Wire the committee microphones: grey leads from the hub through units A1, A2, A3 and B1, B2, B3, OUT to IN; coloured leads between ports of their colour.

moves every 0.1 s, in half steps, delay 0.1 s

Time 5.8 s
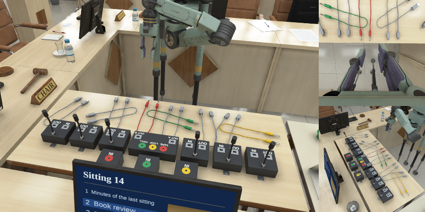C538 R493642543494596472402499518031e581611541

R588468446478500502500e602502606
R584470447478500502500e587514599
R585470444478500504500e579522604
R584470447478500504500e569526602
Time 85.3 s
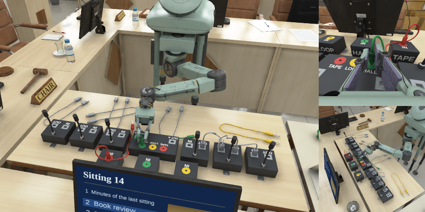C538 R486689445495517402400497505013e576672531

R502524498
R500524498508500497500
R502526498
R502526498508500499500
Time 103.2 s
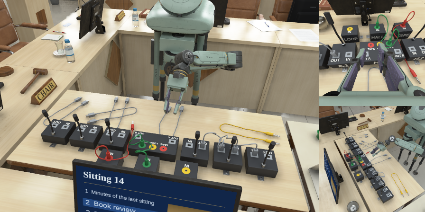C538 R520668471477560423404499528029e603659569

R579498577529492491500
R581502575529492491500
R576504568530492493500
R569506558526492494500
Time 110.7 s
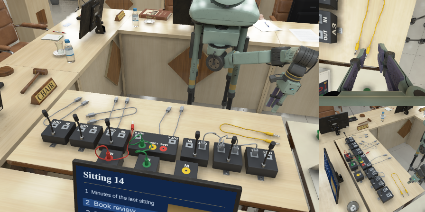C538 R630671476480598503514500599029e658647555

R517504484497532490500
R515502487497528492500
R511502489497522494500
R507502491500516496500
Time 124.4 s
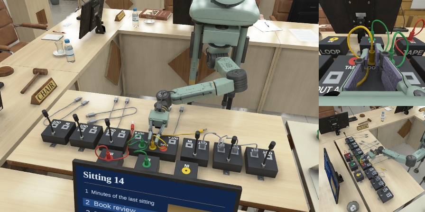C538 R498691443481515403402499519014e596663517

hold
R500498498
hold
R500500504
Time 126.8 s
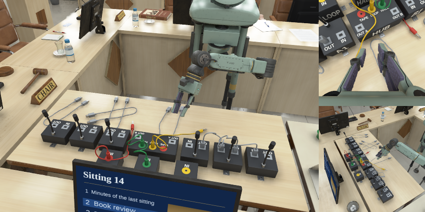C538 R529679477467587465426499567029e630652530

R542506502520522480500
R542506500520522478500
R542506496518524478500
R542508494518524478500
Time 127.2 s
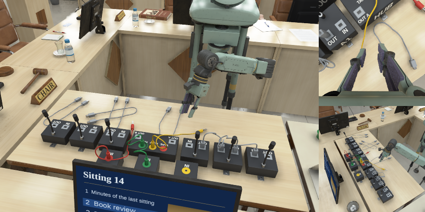C538 R539680477476596483439499579029e628651529

R544508494516524476500
R542508496514522475500
R540506494514522477500
R534506495512520479500
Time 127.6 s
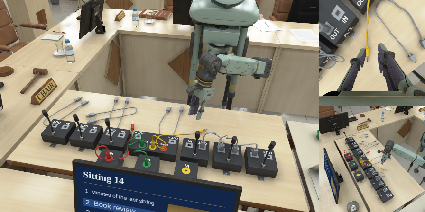C538 R546682476489599495452499588029e623650527

R528504495509514483500
R520504496505510488500
R512502499
R504500500
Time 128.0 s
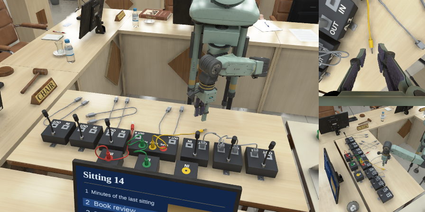C538 R551683475498600500459499591029e621649527

R500498500500500498500
hold
hold
R498518496502494498500
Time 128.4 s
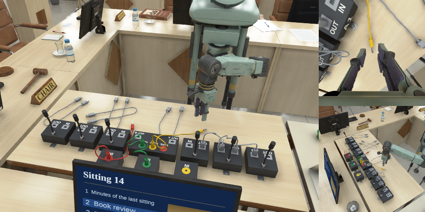C538 R551682475499600500459499591029e620648527

R493538495503490494500
R487556491505486490500
R485564493505486490500
R491568495503488492500
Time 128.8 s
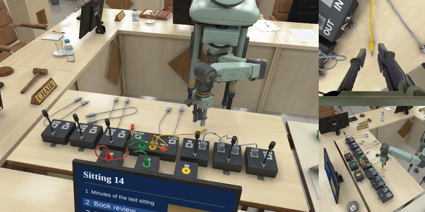C538 R549693474505600504451499587029e616652524

R496564496503494494500
R498550500504498496500
R500534500502500496471
R500518500
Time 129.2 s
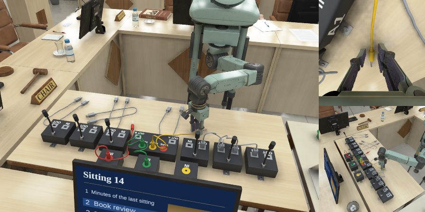C538 R548704473509599506449499586027e615656522

R500510500
hold
hold
hold
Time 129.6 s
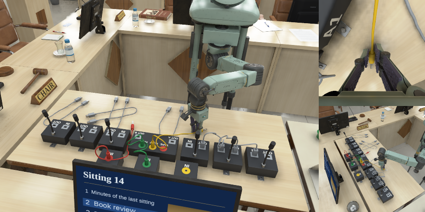C538 R548705473509599506449499586014e615657522

hold
hold
R502488498496496504500
R502472498493492511500
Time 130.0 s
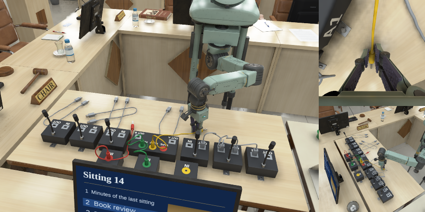C538 R548703473507600505447500585013e616656522

R498450498487488517500
R496438498486484521500
R491438495484480524500
R485448491484478524500
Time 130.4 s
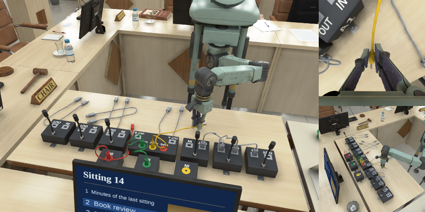C538 R547692473493600495438500579013e623653526

R479462488482476520500
R477474486482474518500
R473482486482472518500
R472484484482472518500
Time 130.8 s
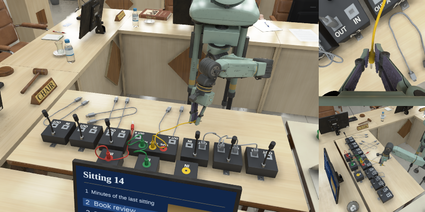C538 R542686470482596479424500565013e627651529

R472484482479472516500
R472484482479472514500
R474484482479472512500
R474484482479472510500
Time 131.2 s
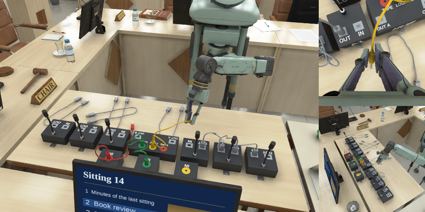C538 R536682465479588458411500545013e628648530

R474486482477472510500e490496497
R474486480477472510500e483516485
R474486478477472508500e477510486
R476488478476472506500e469494489
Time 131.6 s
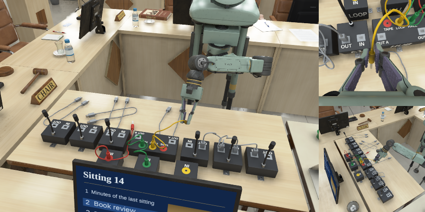C538 R530679461484579440403500526013e624649528

R474486478474472504500e464506483
R476488478474472504500e456510480
R476490476474470502500e453496486
R478488476474472500500
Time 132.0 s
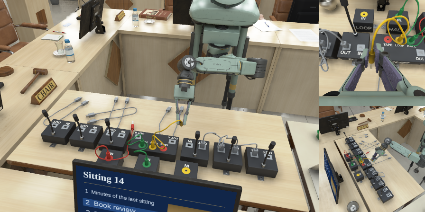C538 R525677457495567426400500507013e615649525

R480486474474472500500e444472497
R481488468474472498500
R486488453474474496500
R490492435472478497500
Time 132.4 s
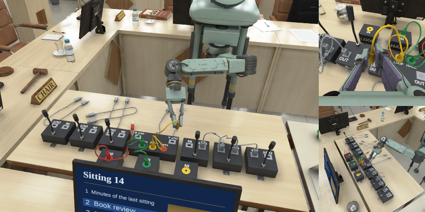C538 R521674449512552415401501486013e601645523

R502496415474484496500
R513500400478490496500
R521502394480496496500
R525506397482500496500
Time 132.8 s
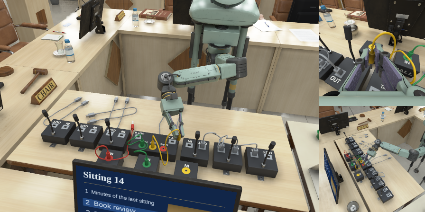C538 R524673426522534409403500477013e592649521

R524512406482502496500
R521518418482502496500
R515520438484502495500
R512522455486502495500
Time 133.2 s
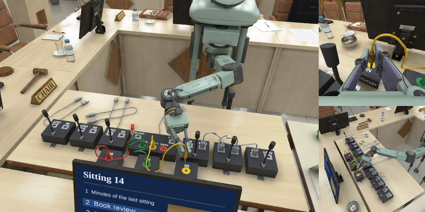C538 R527676411523523405403500477013e589656519

R508514477
R503506492
hold
R500500500
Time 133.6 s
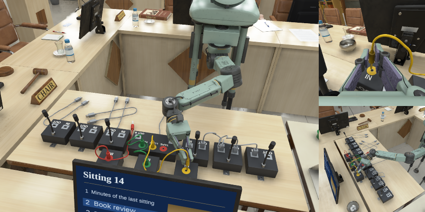C538 R528678408522519404403501478013e589658518

R500502500500500502500
R500502500501500506500
R500502500503500510500
R500506500505500508500
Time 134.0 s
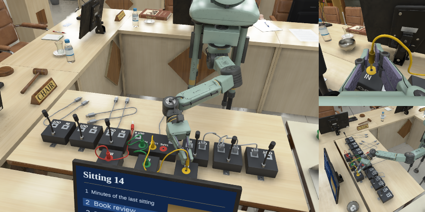C538 R528678408521521405403497478013e589659518

R502512500502500504500
R502512500
R500512500
R500512502
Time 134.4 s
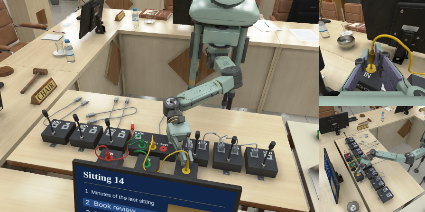C538 R528680408521522405403496478013e590660518

R500514500
R500512500
R500512500
R500516500
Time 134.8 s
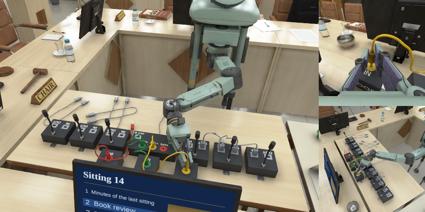C538 R528682408521522405403495478013e590661518

R500518500
R500516500
R500516500
R500520500
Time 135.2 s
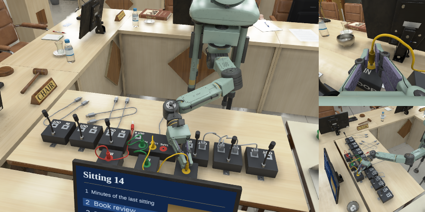C538 R528684409521521404403495478013e590662517

R500524498
R500528498506500501500e494500499
R500530498e494500499
R500524498506500501500e498506498
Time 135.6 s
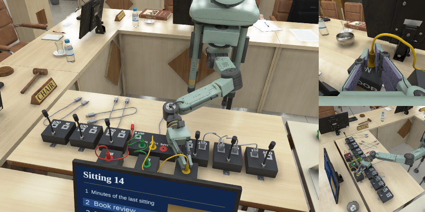C538 R528686408521522405403495477013e589662517

R500524498
R500526498506500499500
R500530498508500501500
R500536498
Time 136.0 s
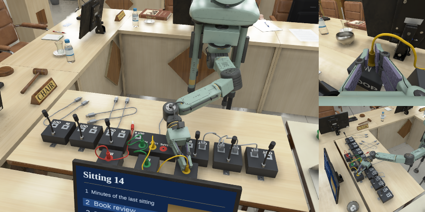C538 R528687408521523405403495477013e589662517

R500540498510500501500
R500544498512500501500
R500508496500500500500
hold
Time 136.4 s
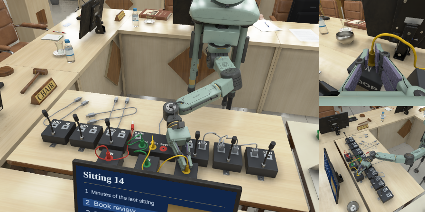C538 R528687408521522405403495477013e589662517

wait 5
R500510496
hold
hold
R500504496
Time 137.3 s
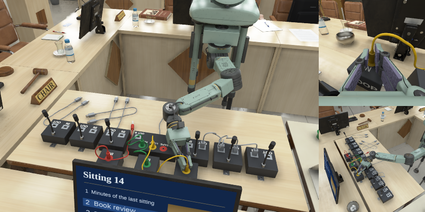C538 R528687408521522405403495477013e589662517

R500498496502500500516
hold
hold
R500500500
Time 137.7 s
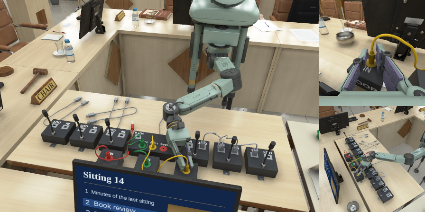C538 R528686408521523405403496477030e589662517

R498500504
R496494520502500502500
R491486539
R487476559504500502500
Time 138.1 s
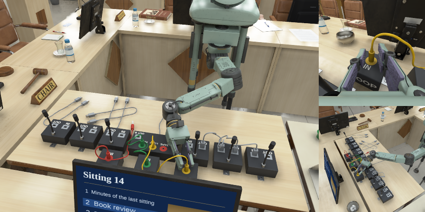C538 R527685412521524405403495477030e591660518

R483472574510500501500
R480464586516500503500
R480460592520500504500
R477458598525502506500
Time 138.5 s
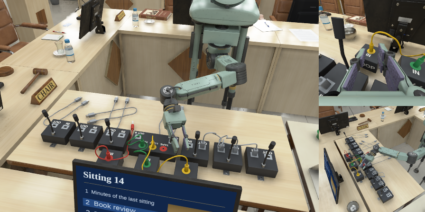C538 R523678430519534408403495478030e595652520

R473460599529504505500e507456515
R465466602531508505500e503478508
R461476600533514505500e504502500
R458490590532520503500e502506498
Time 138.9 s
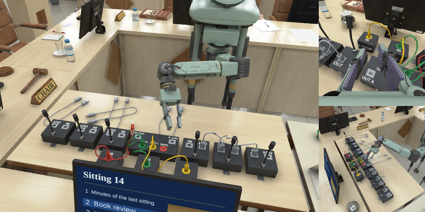C538 R516671451512553416402495483030e597648522

R455496584530524501500
R453504577528526499500
R450510573528528499500
R449512563528528497500
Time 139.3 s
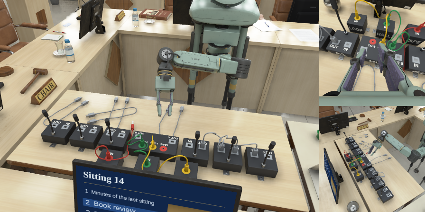C538 R505671470495571430400497504030e596648521

R447514559528528495500
R444516549528528496500
R437518542528528494500
R432522530526528494500
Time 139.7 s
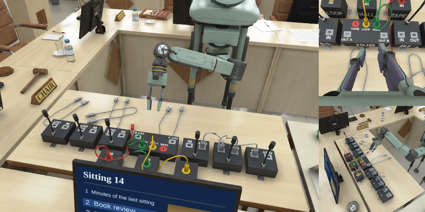C538 R492675480486584448403499524030e589650520

R430526522523528492500
R433524514521526492500e434504506
R439522510519522492500
R450516506515518493500
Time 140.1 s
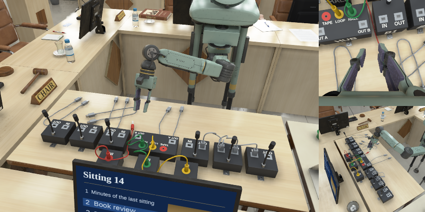C538 R480679483483592463408499540030e574652521

R466512505510514495500
R482506504
R494502501500502500500
hold
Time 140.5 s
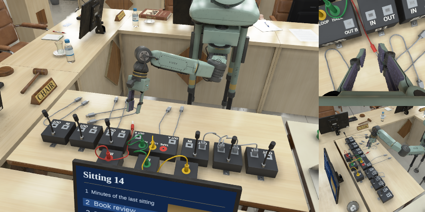C538 R475681483484594469411500546030e568653523

hold
R502500500
hold
R504500500 B500499500
R506500499 B501497500
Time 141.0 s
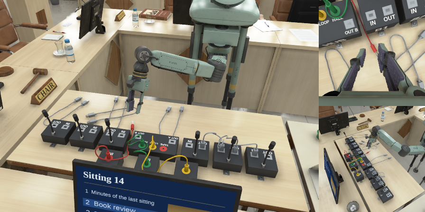C538 R475681483483593468411500545030e569653522

R508500499 B501496500
R508500501 B501495500
R510500501 B501495500
R512500499 B501494500
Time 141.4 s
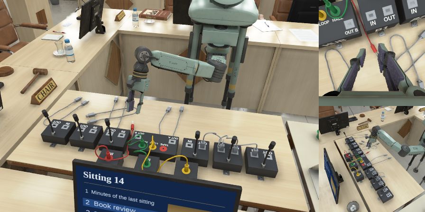C538 R475681483483593468411499545030e569653522

R516500499 B501493500
R518500500 B502491500
R518500500 B502490500
R520502500 B502490500
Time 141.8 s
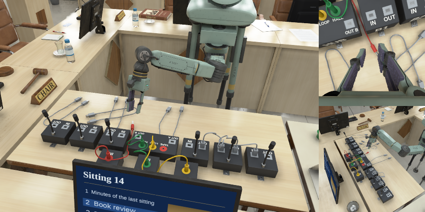C538 R475681483483593468411499545030e569653521

R522500502 B502489500
R524498500 B502489500
R524500500 B502488500
R526500500 B502487500
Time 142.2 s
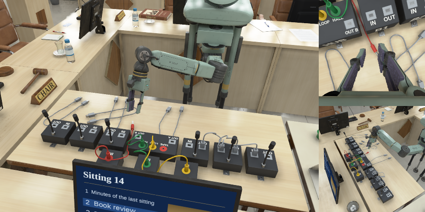C538 R475681483483593468411499545030e569653520

R526500500 B503486500
R528502499 B503486500
R530502499 B503485500
R530500501 B503485500
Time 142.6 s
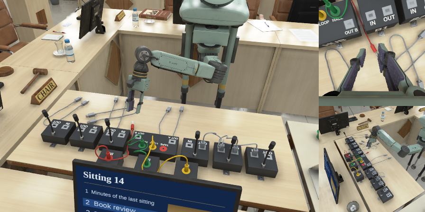C538 R475681483483593468411499545030e569653520

R532498501 B503484500
R534500499 B503484501
R532500501 B503483501
R532500501 B503483500
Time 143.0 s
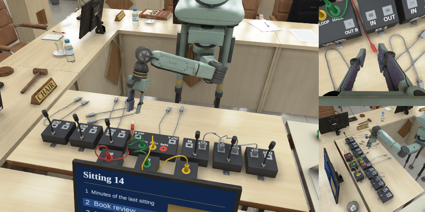C538 R475681483483593468411499545030e569654519

R534500499 B503483500
R534500499 B504483500
R536500501 B504483500
R534502501e528510500 B503483500
